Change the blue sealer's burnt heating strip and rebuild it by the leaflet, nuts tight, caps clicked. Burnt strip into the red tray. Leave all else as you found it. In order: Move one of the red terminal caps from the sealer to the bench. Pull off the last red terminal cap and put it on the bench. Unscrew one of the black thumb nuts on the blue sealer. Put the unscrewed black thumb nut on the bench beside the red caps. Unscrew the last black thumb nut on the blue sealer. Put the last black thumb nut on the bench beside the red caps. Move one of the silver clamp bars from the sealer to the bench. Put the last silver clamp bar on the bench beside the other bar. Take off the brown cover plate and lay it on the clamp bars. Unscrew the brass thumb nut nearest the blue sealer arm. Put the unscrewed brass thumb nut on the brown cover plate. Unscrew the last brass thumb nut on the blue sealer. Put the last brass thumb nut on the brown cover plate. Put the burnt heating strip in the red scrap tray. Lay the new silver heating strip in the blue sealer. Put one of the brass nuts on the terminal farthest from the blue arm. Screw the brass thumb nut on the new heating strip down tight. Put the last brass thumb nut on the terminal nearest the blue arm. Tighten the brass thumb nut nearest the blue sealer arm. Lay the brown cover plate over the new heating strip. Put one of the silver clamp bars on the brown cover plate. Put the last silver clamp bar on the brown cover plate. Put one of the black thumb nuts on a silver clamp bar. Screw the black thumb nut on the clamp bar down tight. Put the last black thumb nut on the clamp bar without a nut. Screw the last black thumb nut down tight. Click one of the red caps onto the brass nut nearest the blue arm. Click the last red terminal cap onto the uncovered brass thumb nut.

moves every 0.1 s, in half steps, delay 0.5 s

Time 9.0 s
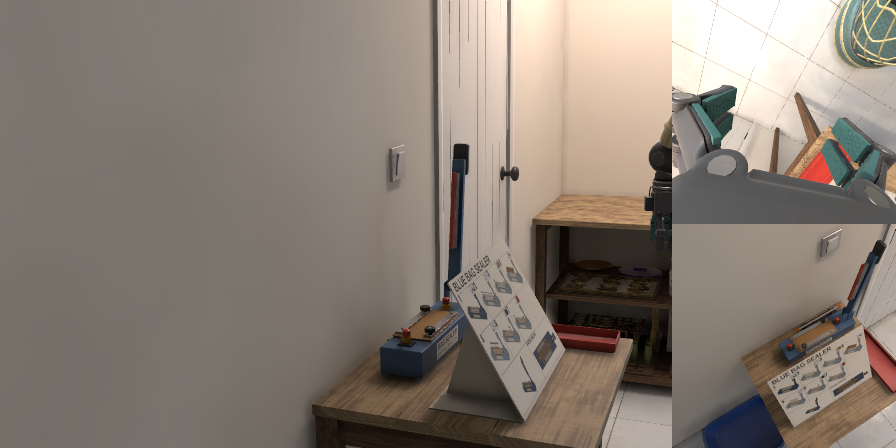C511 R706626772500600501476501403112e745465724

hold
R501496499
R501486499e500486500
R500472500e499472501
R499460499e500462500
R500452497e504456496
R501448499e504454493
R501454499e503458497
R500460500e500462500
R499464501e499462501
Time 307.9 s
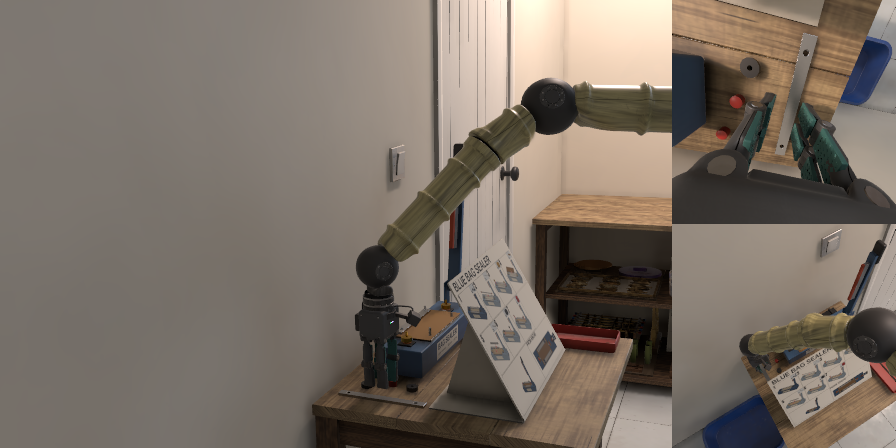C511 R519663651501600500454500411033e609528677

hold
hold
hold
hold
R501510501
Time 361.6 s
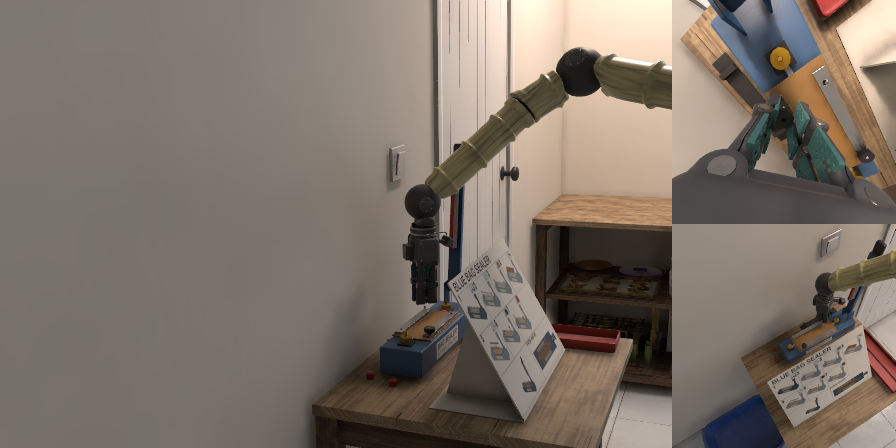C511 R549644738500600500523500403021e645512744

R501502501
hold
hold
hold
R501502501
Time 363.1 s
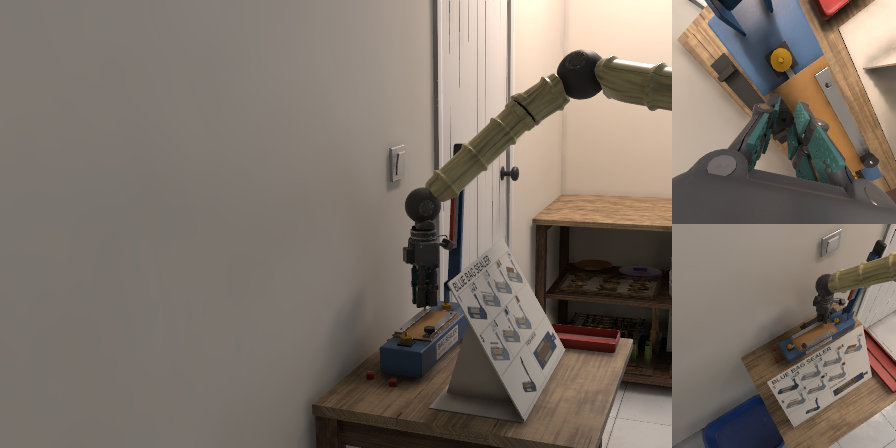C511 R549647739500600500523500403021e644515744

hold
R500500497
R498500496501500499500
R501500496
R504500498
R504498501
R501496501
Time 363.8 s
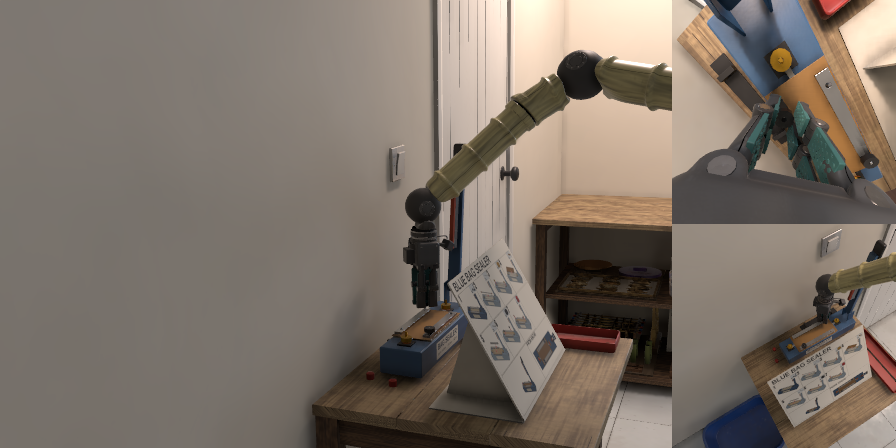C511 R549647739500600500523500403021e644515744

R500496503
R499498501
R497498500
R497498497
hold
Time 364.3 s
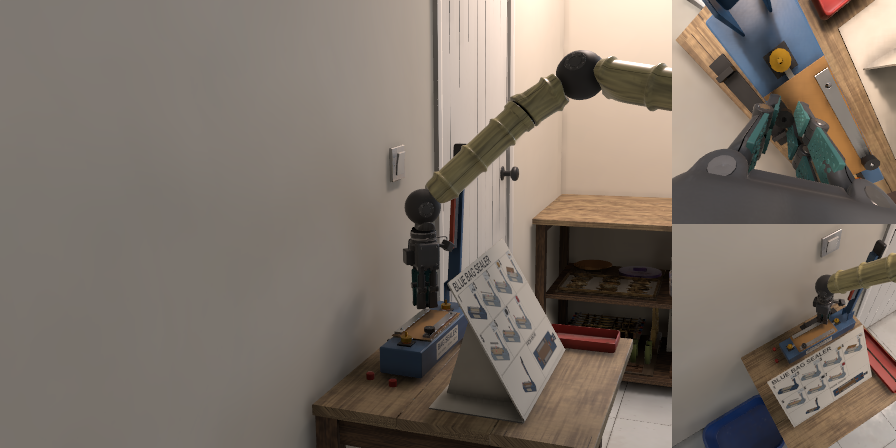C511 R549647738500600500523500403021e644515743

R500498497
R501500499
R501500501
hold
hold
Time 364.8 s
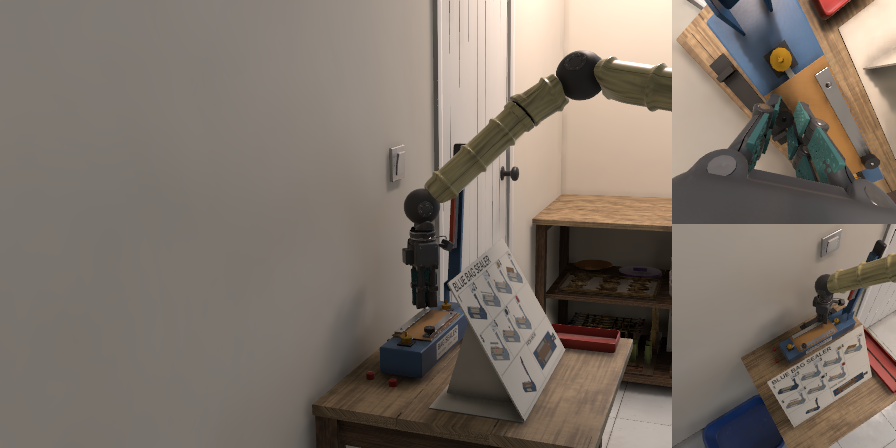C511 R549647738501600500523500403021e643515743

R501500499
R501504499
R501508499
R501510499
R501506499
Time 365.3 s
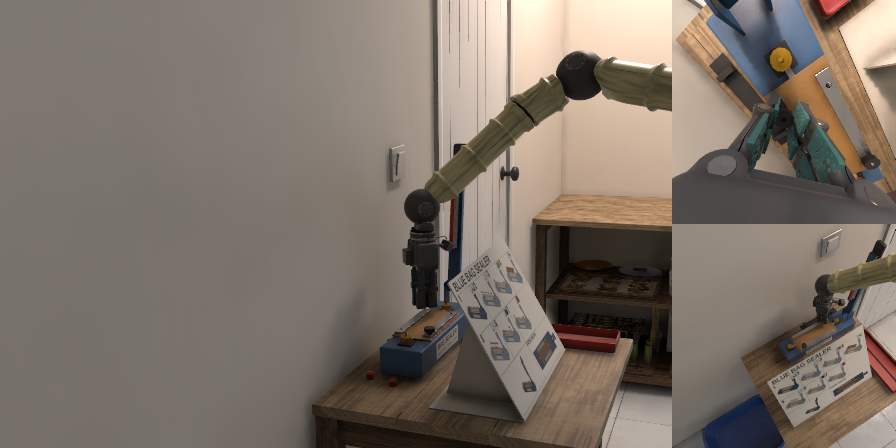C511 R549647739501600500523500403021e643515743

R501498499
hold
hold
hold
hold
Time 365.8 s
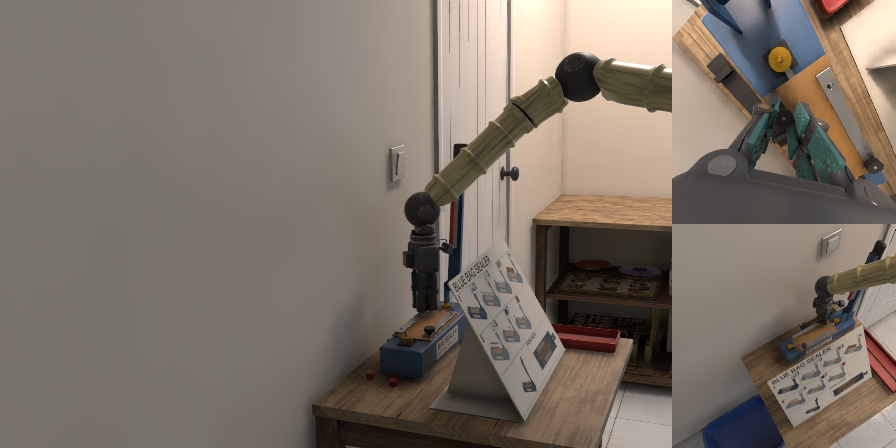C511 R549649738501600500523500403021e643516743

hold
R500500500
hold
R500502500
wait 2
R500502500499544501500
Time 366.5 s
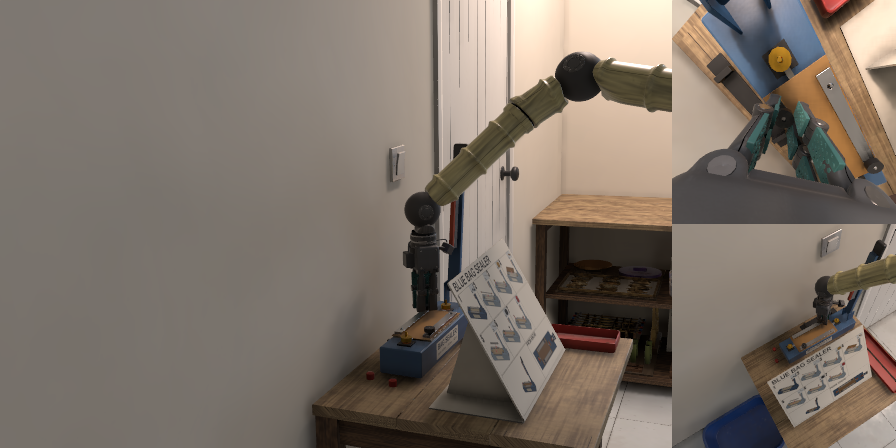C511 R549649738501600500523500403021e643516743

R500500500501590501500
R501500499503604500500e481478473
R501500499501606499500
R501500499500606500500
R501500499501606499500
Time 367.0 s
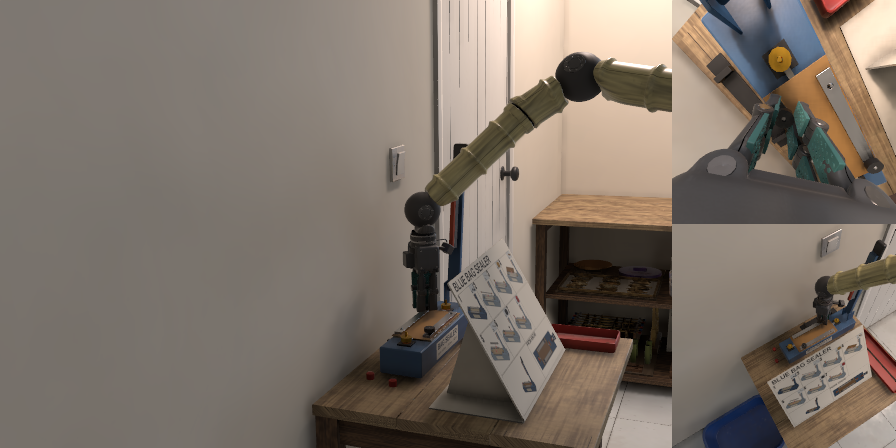C511 R549649738500600500518500402021e643516742

R501500499501604499500e475480459
R500500497503606500500
R500500500503606500500e475480453
R499500499501604499500
R500500500501604499500
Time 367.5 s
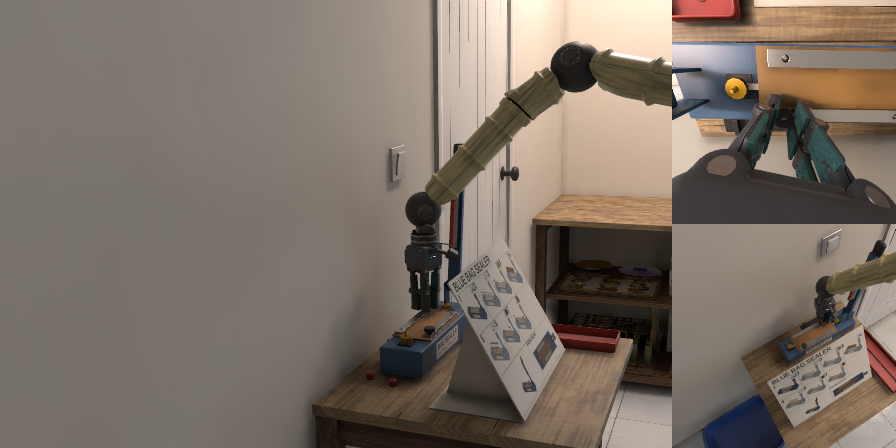C511 R549649738500600499427499432021e638510735

R499500499501606499500e473490449
R499500499501606499500
R499500499501604499500e474494448
R499498499501604499500
R499498499501598499511e477498450
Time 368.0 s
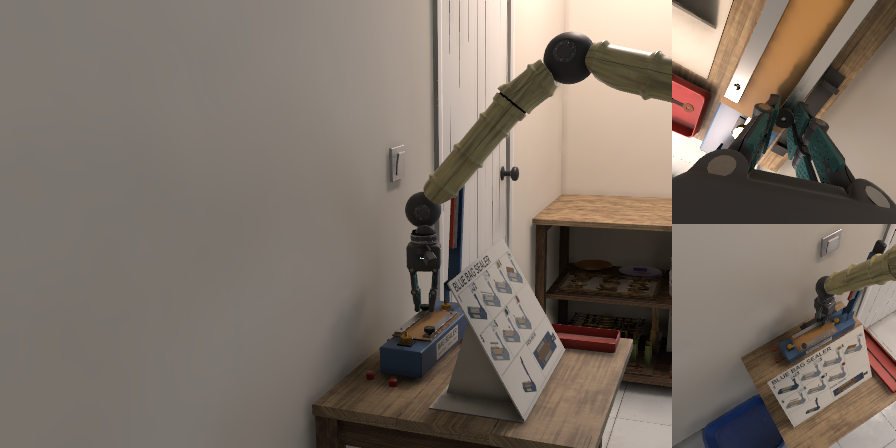C511 R549649738500600499404500527021e631505724

R499498499503558500500
R499498499503506500500
R501498499500454500500
R501498499500416500500e520502544
R503500500500400500500
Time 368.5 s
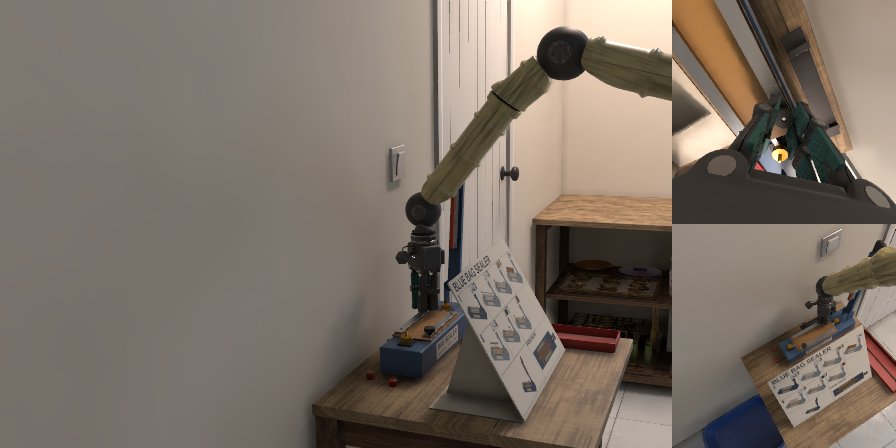C511 R549649738500600499472501596021e625502710

R501500499500398500500
R501498499500398500500
R501498499500398500500e526512552
R503498500499400499500
R503498500497400500500
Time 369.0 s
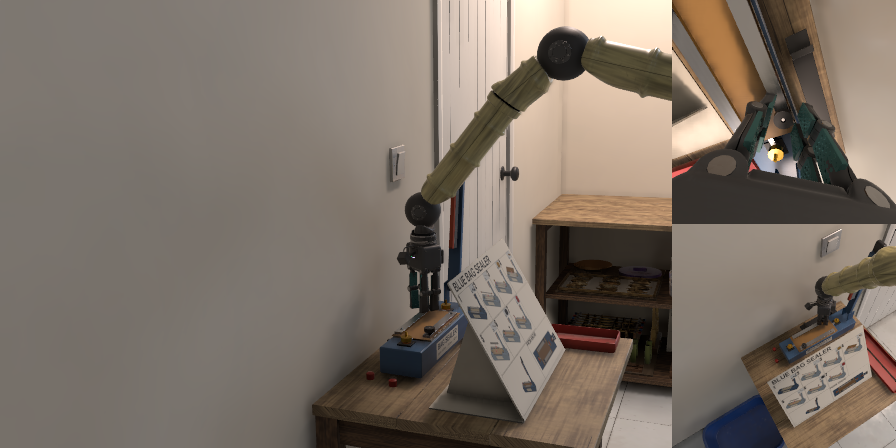C511 R549649738500600500446500584032e625502711

R501498499499400501500
R500498497500400500500e524522542
R500498497500400500500
R503498500499398501500
R503498497499398501500
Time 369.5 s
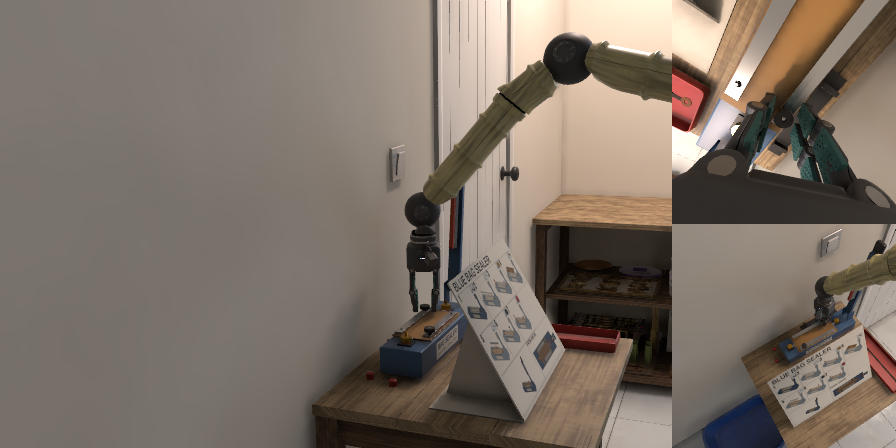C511 R549649738500600500400500501032e631505724

R501500499500398500500e522524533
R500500500500400500500
R501498499500404500485
R501498499500432500500
R503500500500472500500
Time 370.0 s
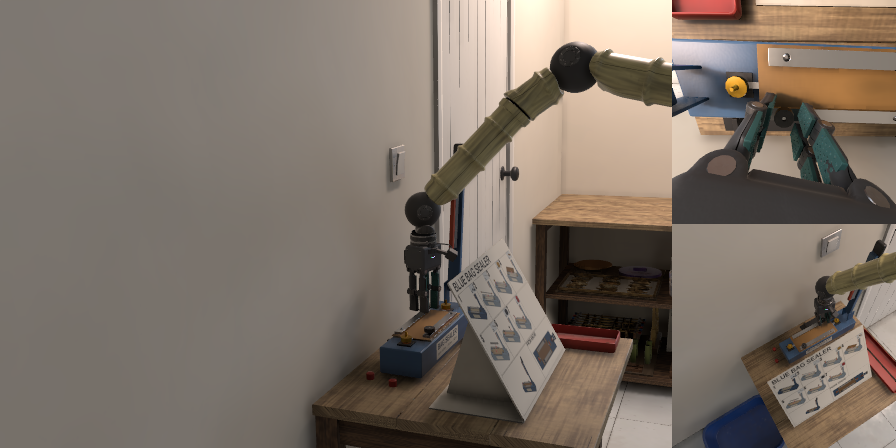C511 R549649739500600500443500418032e638510735

R501500499500530500500e501502501
R501500499500582500500
R501500499500604500496
R501500499500606500500
R501500499501606499500e480478466
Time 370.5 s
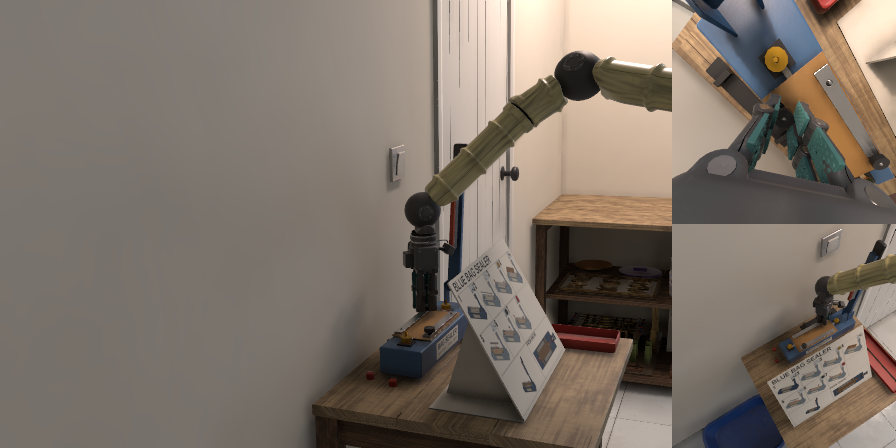C511 R549649738500600500519500402020e642515742

R501500499501606499500
R501500499501606499500e476480460
R501500499501606499500
R500500497501604499500e475482456
R500500497501604499500
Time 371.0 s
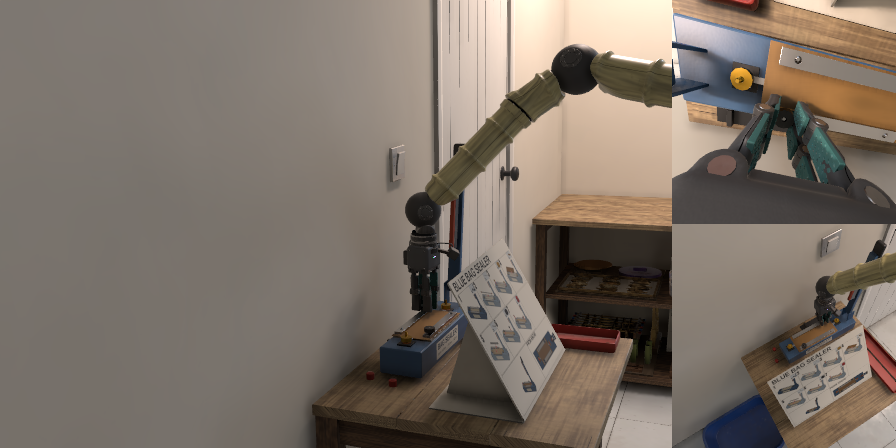C511 R549649738500600499442499418020e639511737

R499498499501604499500
R499498499501606499500e473488449
R499498499501606499500
R499498499501604499500e476492449
R499498499501606499500
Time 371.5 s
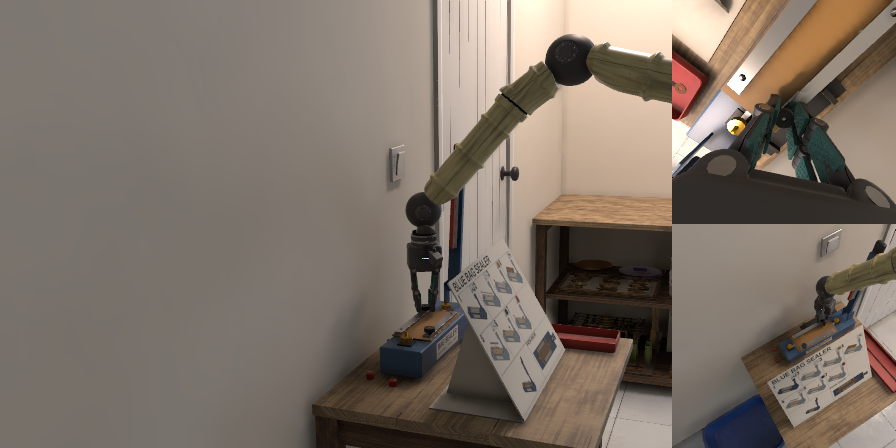C511 R549649738500600499400500507020e633506727

R499498499501598499500
R499498499503558500500
R499498499503520500500
hold
hold
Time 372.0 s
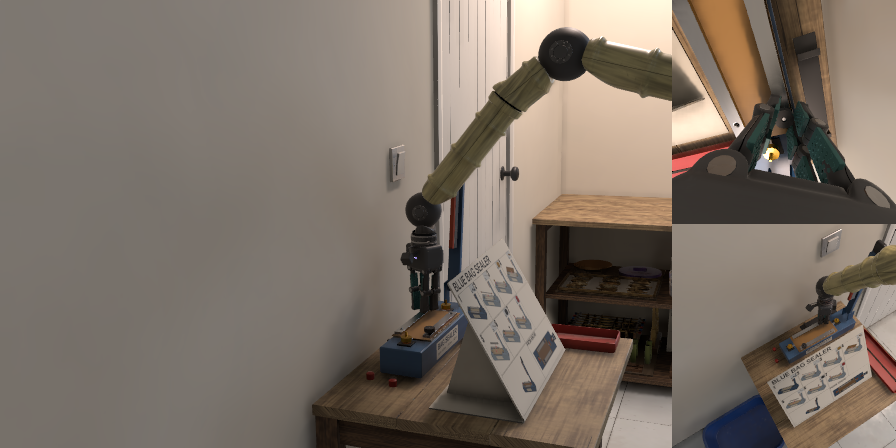C511 R549650738500600499454501589020e626503714

R499498499500494500511
R499498499500484500500e506500514
R499498499500450500500
R501498499500416500500
R501498499499400501500e524504551
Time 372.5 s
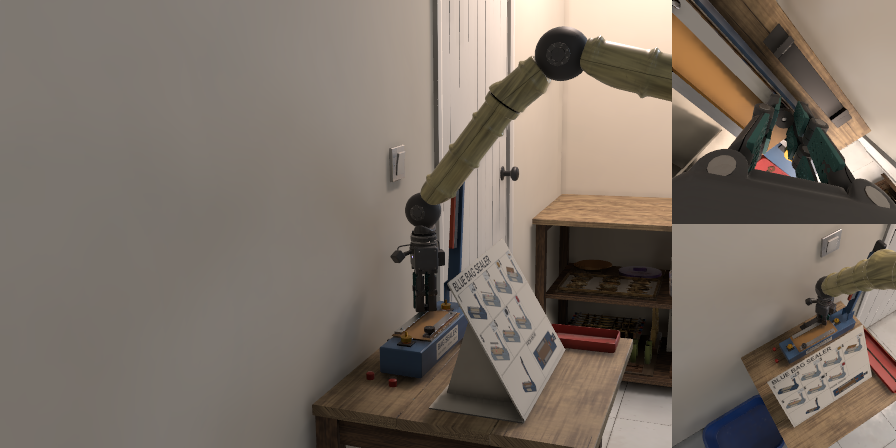C511 R549650738500600500490500599020e623502706

R501498499499398501500
R503498500500398500500e526510552
R501498499500398500500
R501498499499400501500
R501498499499398501500
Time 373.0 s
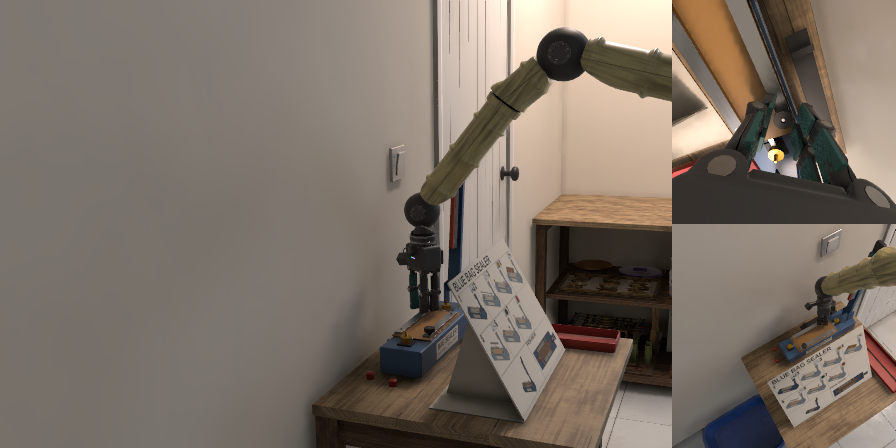C511 R549650738500600500447500584031e625503711

R501498499500398500500e525518544
R501500499500400500500
R503500500500400500500
R503498500500398500500e524522540
R501498499499398501500
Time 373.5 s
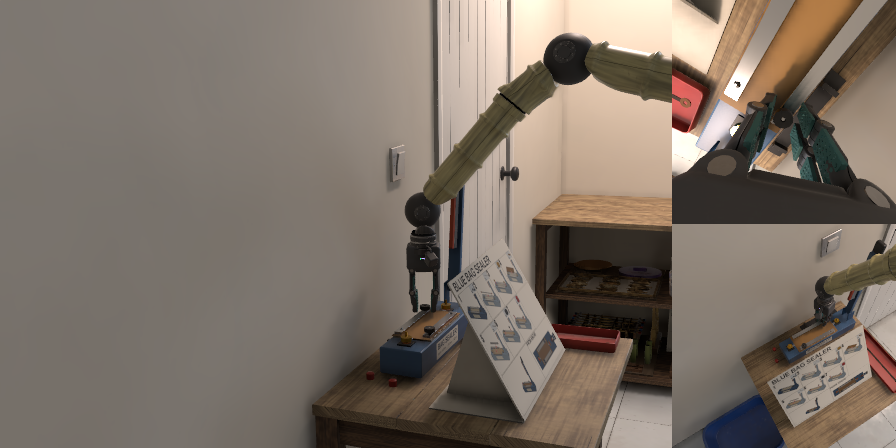C511 R549649738500600500400500502031e632505724

R501498499499398501500
R500498497500398500500
R501498499500404500485e517522526
R501498499500432500500
R503498500500472500500
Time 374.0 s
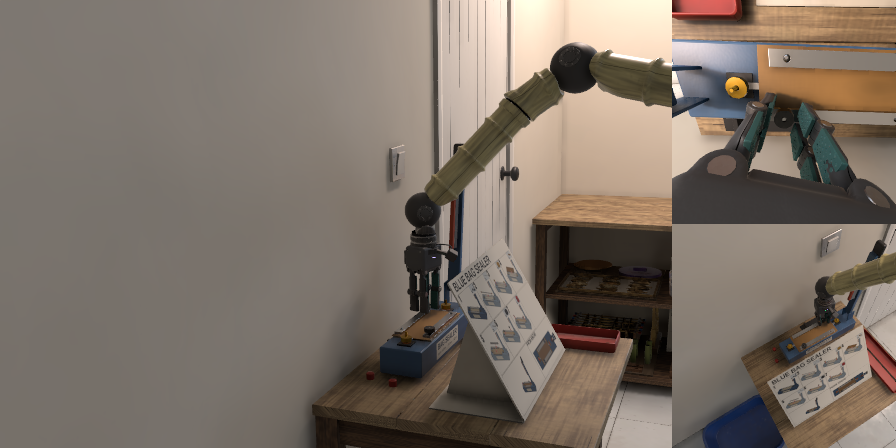C511 R549649739500600500443500418031e638510736

R501498499500532500500
R501500499500582500500e489490485
R501500499501602499500
R501498499501606499500
R501498499501608499500e478480467
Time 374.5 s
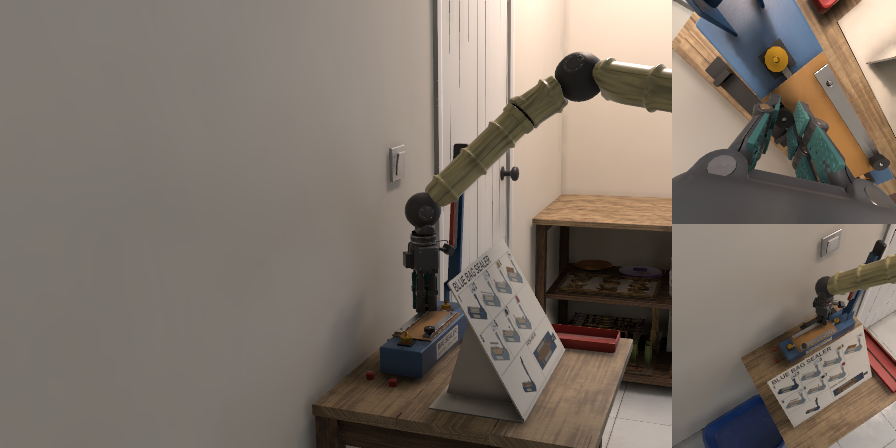C511 R549649738500600500519500402020e643516743

R501498499501606499500
R501498499501606499500
R501498499501606499500e473482458
R501498499501604499500
R501498499501604499500e473486455
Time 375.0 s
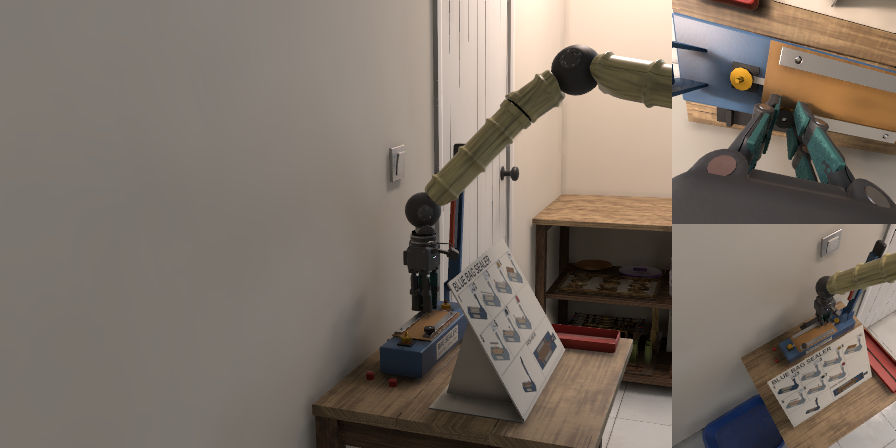C511 R549650738500600499442499418020e639512737

R500498497503604497500
R500498497501606499500e474486451
R500498497501606499500
R499498499501604499500
R499498499501606499500e476494446
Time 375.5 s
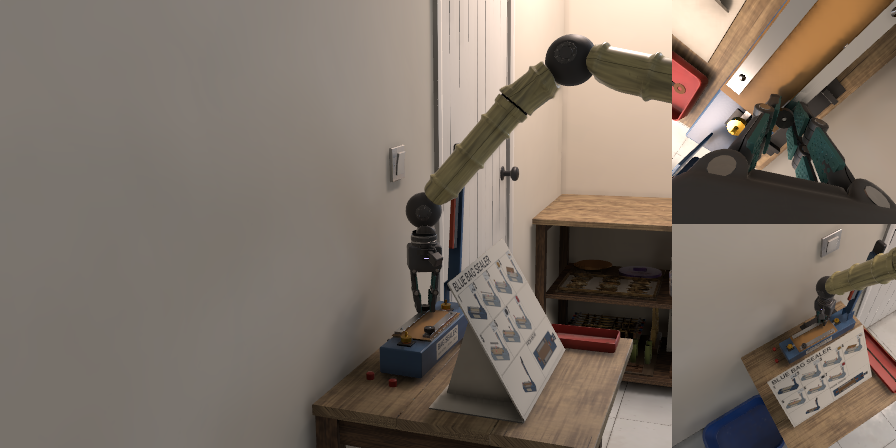C511 R549650739499600499400499506020e633506727

R499498499503598500511
R499496499503556500500
R499496499500506500500
R503500500500454500500e512502526
R504500501500416500500
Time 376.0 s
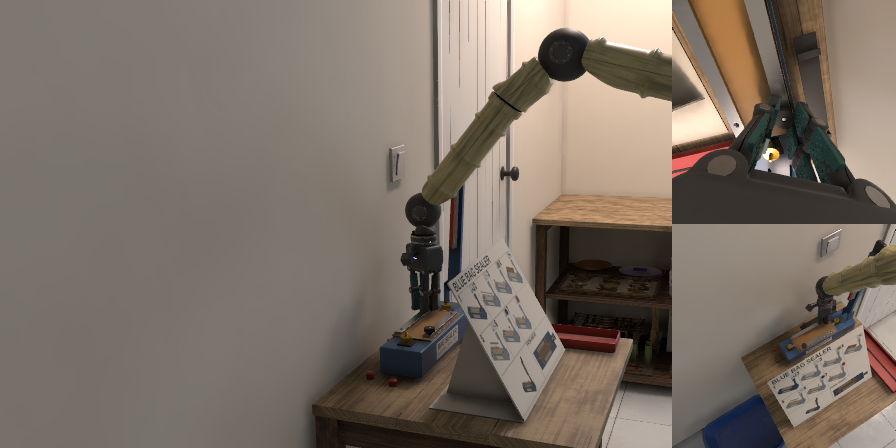C511 R549650738500600499453501588020e626503714

R501498499500402500500
R500498497500400500500e524508551
R501498499500398500500
R503498500499398501500
R501498499499398501500
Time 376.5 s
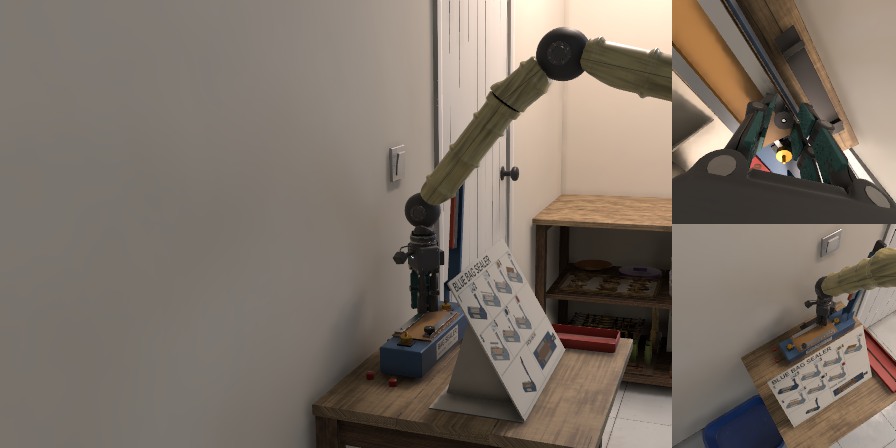C511 R549650738500600500463500593031e624503710

R501498499500400500500e525518547
R501498499500400500500
R503500500499398501500
R501498499499398501500
R501498499500400500500e521524537
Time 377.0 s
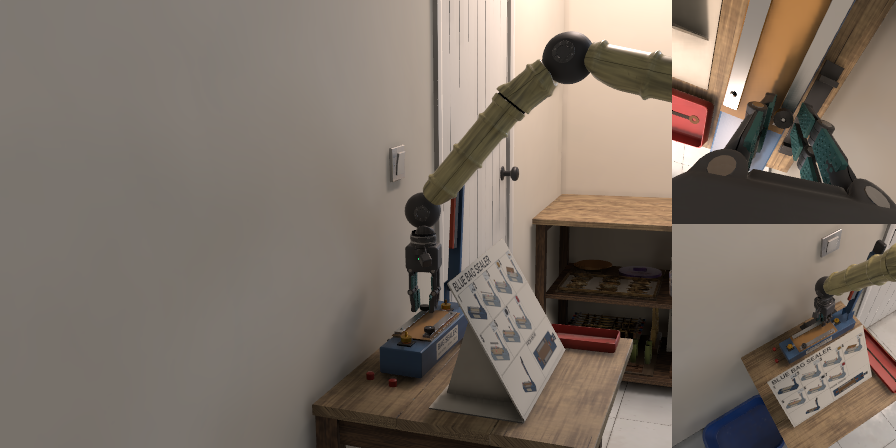C511 R549650738500600500402500521031e630505722

R501498499500400500500
R501500499500400500500
R501498499500398500500e519524530
R501498499500404500485
R501498499500434500500
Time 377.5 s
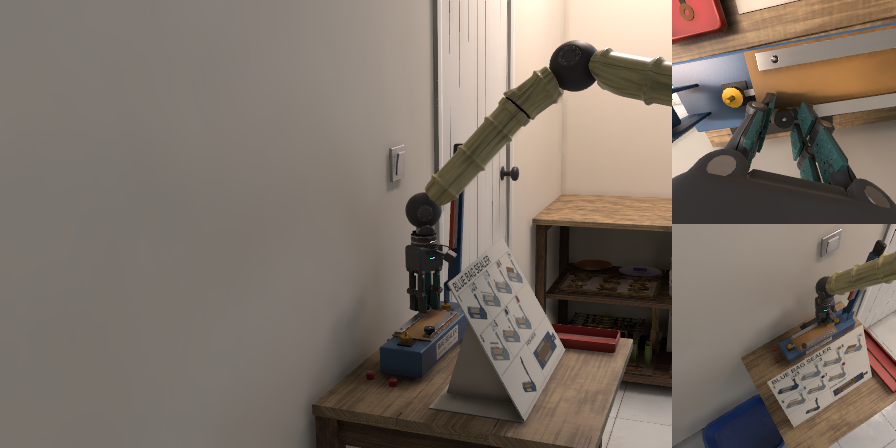C511 R549650738500600500428500430031e637509734

R501498499500470500500
R501498499500530500500
R501498499500582500500e488490484
R500498497500604500500
R501498499501606501500
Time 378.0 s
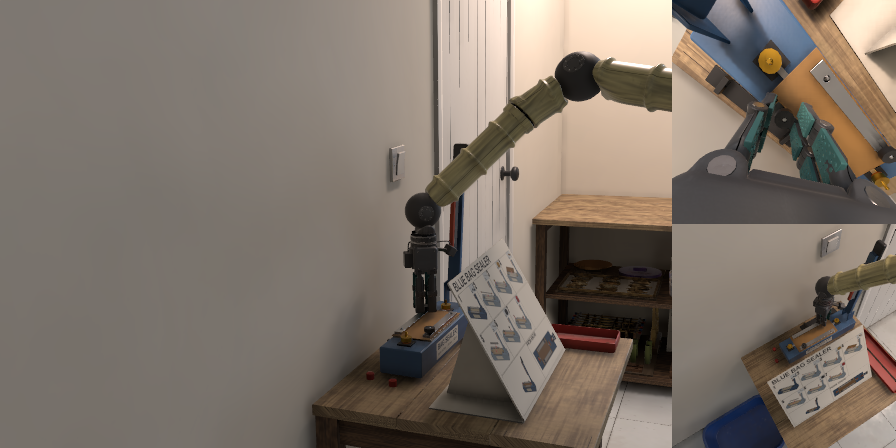C511 R549650739500600500512500401023e642516742

R501498499503606500500e478480467
R501498499501606499500
R501498499501606499500
R501498499501606499500e475482459
R500498497501606499500
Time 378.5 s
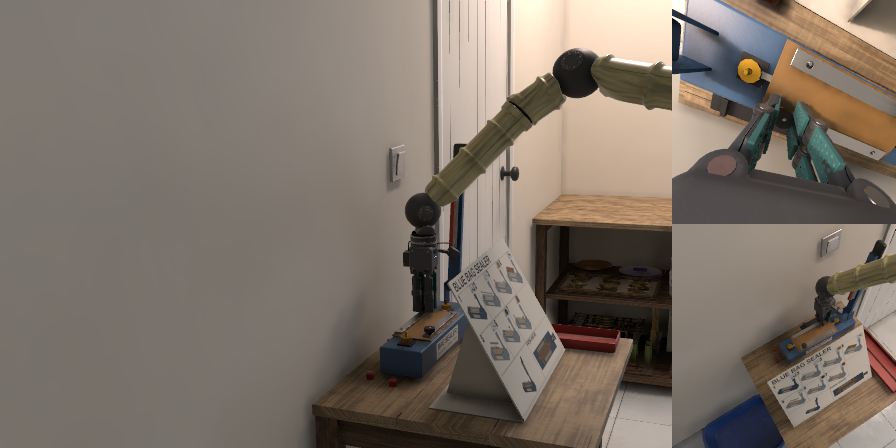C511 R549650738500600499460499408020e641513740

R501498499501606499500
R500498497501604499500e475486453
R500498497501604499500
R499498499501604499500
R499496499501604499500e474492451
